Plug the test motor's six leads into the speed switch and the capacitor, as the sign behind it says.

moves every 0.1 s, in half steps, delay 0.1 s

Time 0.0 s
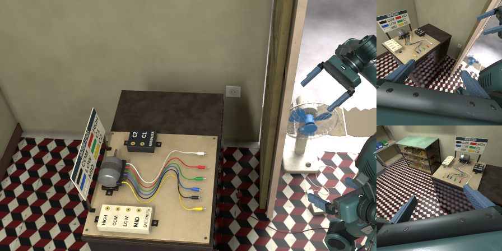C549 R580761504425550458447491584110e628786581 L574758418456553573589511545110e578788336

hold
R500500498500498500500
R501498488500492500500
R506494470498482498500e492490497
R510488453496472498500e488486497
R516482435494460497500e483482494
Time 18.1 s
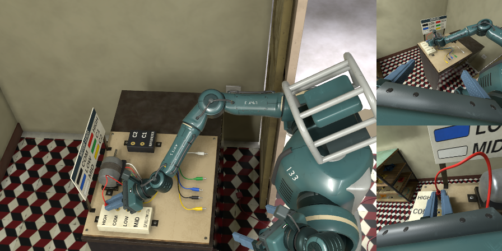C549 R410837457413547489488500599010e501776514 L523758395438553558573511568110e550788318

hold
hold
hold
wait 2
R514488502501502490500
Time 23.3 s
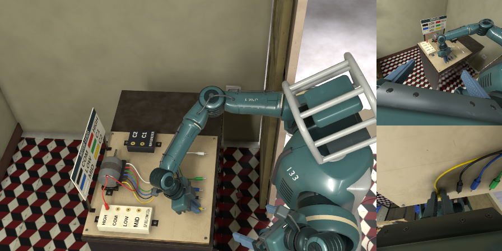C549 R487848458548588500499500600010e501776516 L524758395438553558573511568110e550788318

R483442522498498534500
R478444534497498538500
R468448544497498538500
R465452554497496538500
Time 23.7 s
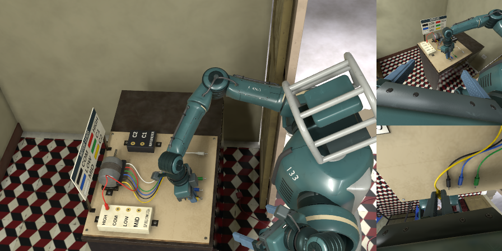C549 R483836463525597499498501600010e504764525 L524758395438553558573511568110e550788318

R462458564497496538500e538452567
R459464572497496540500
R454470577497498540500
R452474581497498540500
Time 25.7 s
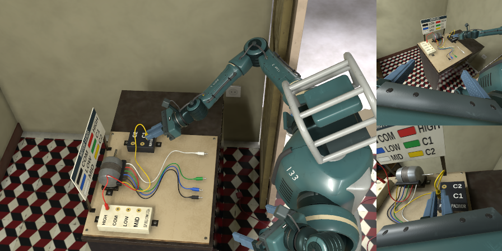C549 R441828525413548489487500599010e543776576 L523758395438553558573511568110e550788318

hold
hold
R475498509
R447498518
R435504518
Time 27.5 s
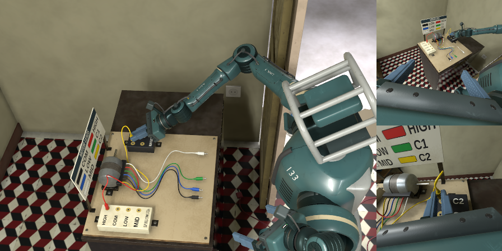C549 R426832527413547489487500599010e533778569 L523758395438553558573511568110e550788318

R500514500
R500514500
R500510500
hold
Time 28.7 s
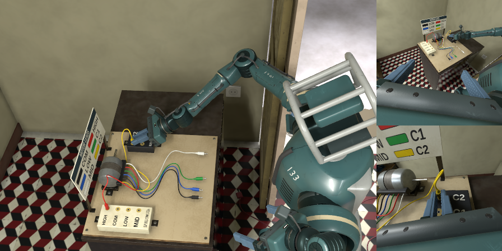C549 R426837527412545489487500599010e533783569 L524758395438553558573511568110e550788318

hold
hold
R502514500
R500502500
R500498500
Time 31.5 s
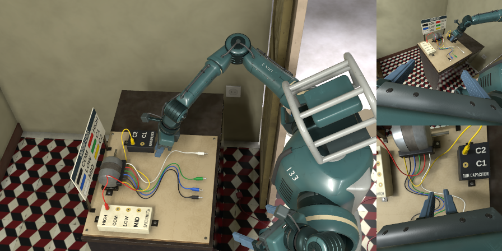C549 R453827502466594494496504600021e523756556 L524758395438553558573511568110e550788318

R553508428501506460500e457494438
R551510430501506460500e459498437
R551512432501504460500
R548516435501504460500
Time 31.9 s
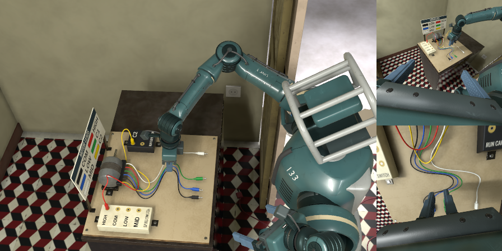C549 R464829487494600496500504600021e514755544 L524758395438553558573511568110e550788318

R546520441501504460500
R543524449501504460500
R540526455501504460500
R536528466501504460500e476536449
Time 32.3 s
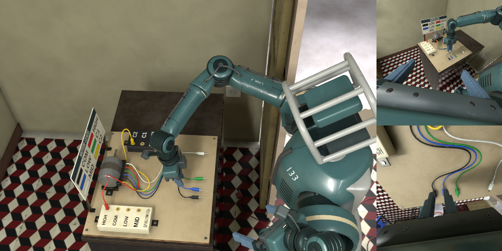C549 R474833475523597497503502600021e507761532 L524758395438553558573511568110e550788318

R533530476503504462500e481540455
R522526487501502474500e489532472
R511518493
R504508499500500498500
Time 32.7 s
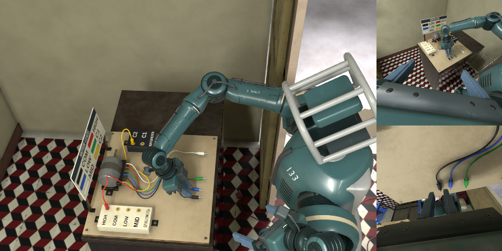C549 R481838469547588497506500600021e503769523 L523758395438553558573511568110e550788318

R502504500
hold
hold
R506520503500502500500
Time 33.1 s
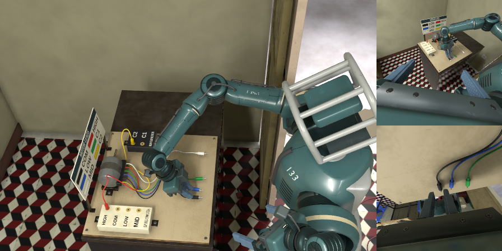C549 R481839469548588497506500600021e503769523 L524758395438553558573511568110e550788318

R514538504
R518544504500502500500
R514534502
R506520501
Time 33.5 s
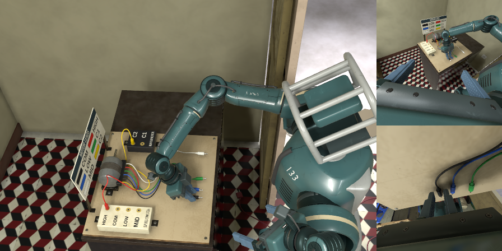C549 R484846469548588497507500600021e503772524 L523758395438553558573511568110e550788318

R502508500
hold
R500504500500500500479
hold
hold
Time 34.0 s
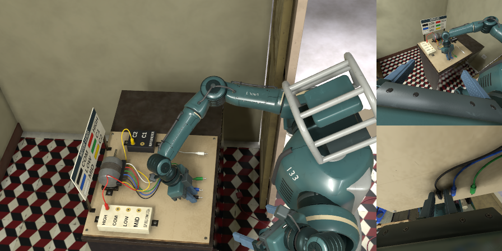C549 R484848469548588496507500600021e503774525 L524758395438553558573511568110e550788318

hold
hold
hold
hold
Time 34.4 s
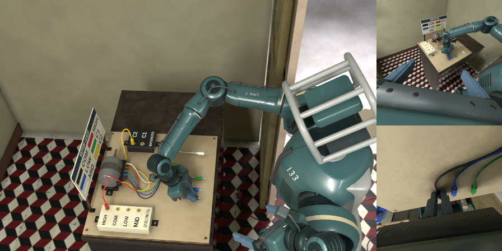C549 R484848469548588496507501600010e503774525 L524758395438553558573511568110e550788318

R496482501501500510500
R490460501499498522500e510450519
R480446498498496532500
R472446497500496534500
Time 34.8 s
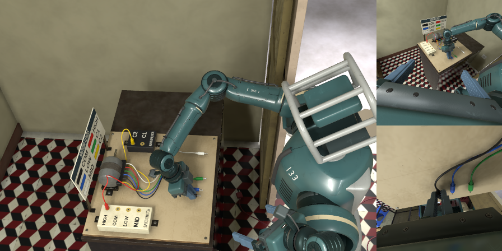C549 R483843469539592496506501600010e504769527 L523758395438553558573511568110e550788318

R463450493500496536500
R456454495500496536500
R451460492499496538500
R445464489499496538500e510464499
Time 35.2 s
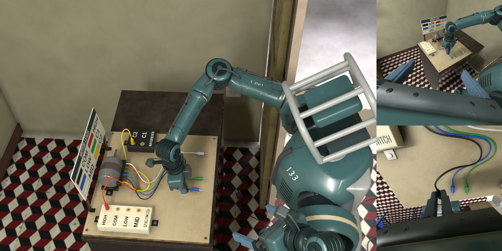C549 R475832468514599497503503600010e507759530 L524758395438553558573511568110e550788318

R441470489497496538500e509466495
R437474488497496538500
R435478488499496538500
R433482488499496538500
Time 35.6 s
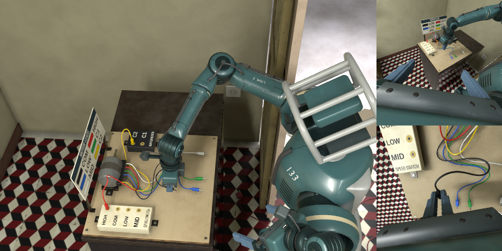C549 R462826466487599495500505600010e508752529 L524758395438553558573511568110e550788318

R431486487499496538500
R429490487499496538500e498490482
R429494487499496538500
R431498487499496538500
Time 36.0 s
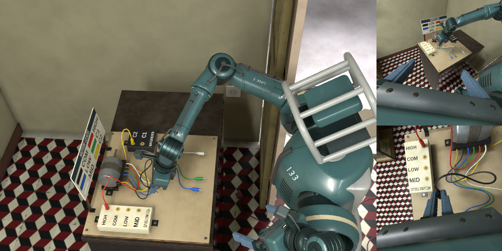C549 R448824463461592495496504600010e508751526 L524758395438553558573511568110e550788318

R433502488499496538500
R435504488499494538500
R439508488499496538500
R443510489497496540500
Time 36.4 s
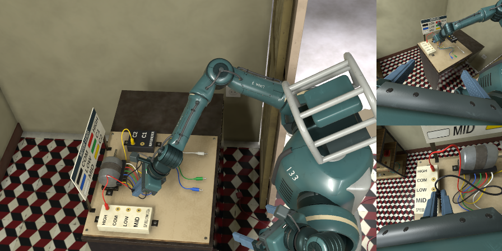C549 R434824460438578493492503600010e507752522 L524758395438553558573511568110e550788318

R449514488497494540500
R453516490499494538500e488536486
R461518491500496536500
R467520492500496534500
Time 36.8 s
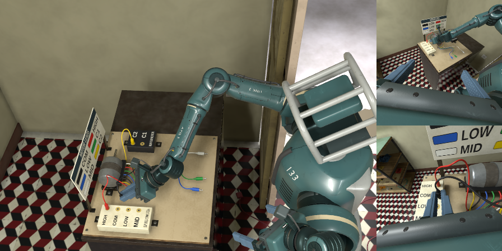C549 R424828458419558490489501599010e504759519 L524758395438553558573511568110e550788318

R480516496499496522500
R490508497499498510500
R498502500
hold
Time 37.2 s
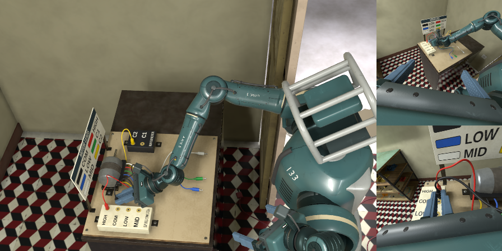C549 R420831458413547489487500599010e503766518 L524758395438553558573511568110e550788318

hold
hold
R499502494
R497506488
R497510488
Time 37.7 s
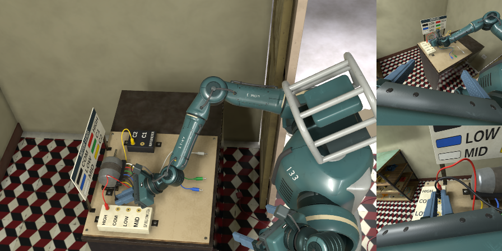C549 R420831457413547489487500599010e502767518 L524758395438553558573511568110e550788318

R497510492
R499510496
R500512498
R500514500
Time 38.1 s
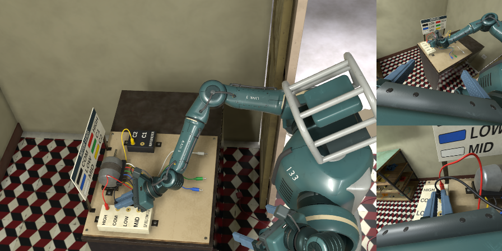C549 R420833455413547489487500599010e502768516 L524758395438553558573511568110e550788318

R500514500
R500510500
hold
hold
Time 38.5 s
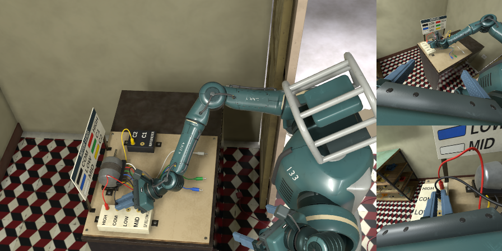C549 R420835456412547489488500599010e502770516 L524758395438553558573511568110e550788318

hold
R500512500
R500522500
R500526500
R502528500
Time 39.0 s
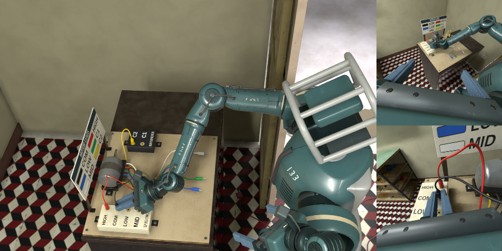C549 R420836456412546489488500599010e502771516 L524758395438553558573511568110e550788318

R502530500e499530506
R502526498e501530510
R502528498
hold
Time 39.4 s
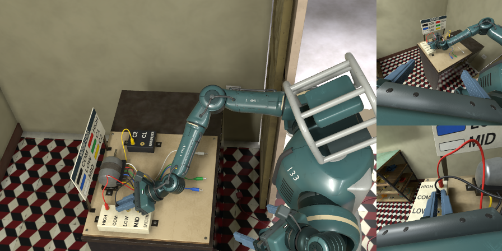C549 R420837456411545489488500599010e502775517 L524758395438553558573511568110e550788318

hold
R500514500
R500500500
R500498500
hold
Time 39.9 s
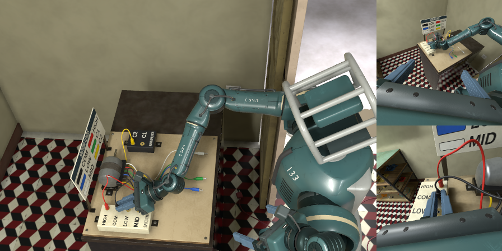C549 R420837456412546489488500599010e502775517 L524758395438553558573511568110e550788318

hold
R500498500500500500511
R500500500
hold
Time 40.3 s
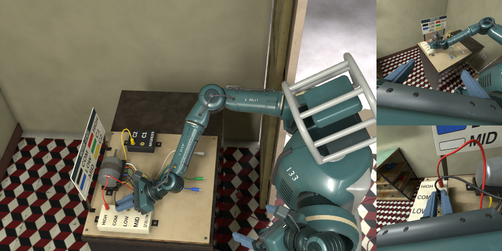C549 R419837456413547489488500599015e502774517 L523758395438553558573511568110e550788318

hold
hold
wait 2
R514488504501502490500
R529478510503502478500
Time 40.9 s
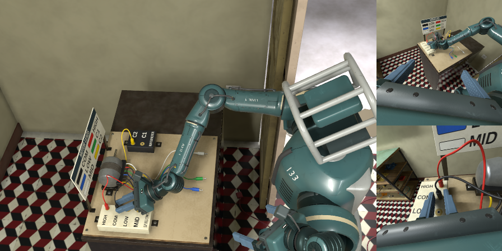C549 R419837456413547489488500599021e502774517 L524758395438553558573511568110e550788318

R540472515502502468500
R546478520502502464500
R547480524503504462500
R551482524503504460500
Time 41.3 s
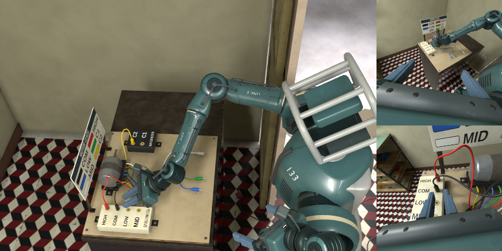C549 R427833458423563491489501599021e503764521 L524758395438553558573511568110e550788318

R555484529503504460500
R559488531503502460500e517464526
R560492534503502460500
R562494534503502462500
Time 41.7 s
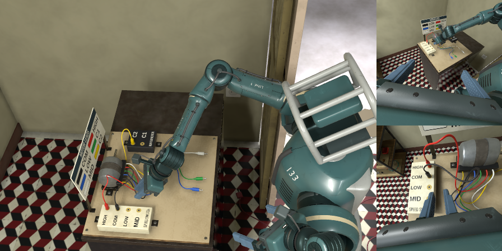C549 R438829464443582493491502600021e507755526 L524758395438553558573511568110e550788318

R564498536503504462500
R564500538503504460500
R562500536503504460500
R560504536503502460500
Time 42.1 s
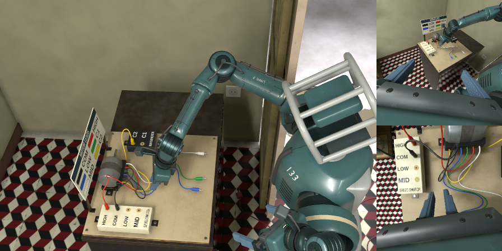C549 R451828471467594495493503600021e509753532 L524758395438553558573511568110e550788318

R560508536503502462500e507504521
R560510536503504462500
R558510533503504462500
R556514533503504460500
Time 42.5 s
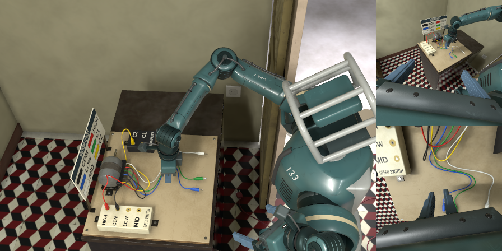C549 R464829478494600497495503600021e511754537 L524758395438553558573511568110e550788318

R553516531503502460500
R549518526503502462500
R546520522503502462500e493520495
R544522520503502462500
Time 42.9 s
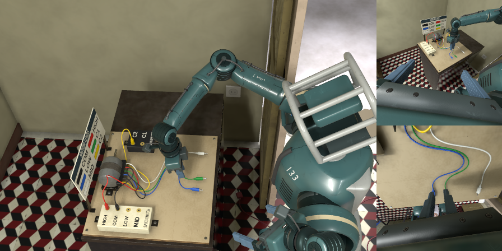C549 R475832485522598499497502600021e511759540 L524758395438553558573511568110e550788318

R538524515503502462500
R533526510502502464500
R522522505503502476500
R512516501
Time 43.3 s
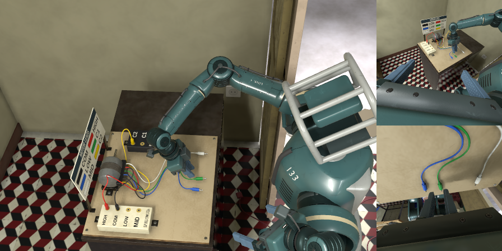C549 R483837488547588500499501600021e508765537 L524758395438553558573511568110e550788318

R504508500500500498500
hold
hold
hold
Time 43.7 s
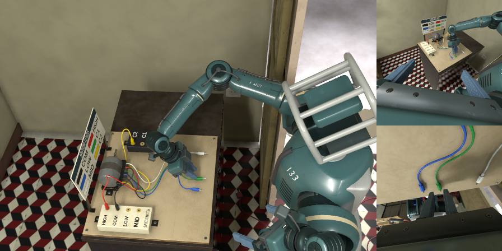C549 R485839488551586500499501600021e508767537 L524758395438553558573511568110e550788318

R508520501
R514540502
R516546502e498514500
R512534501e496512498
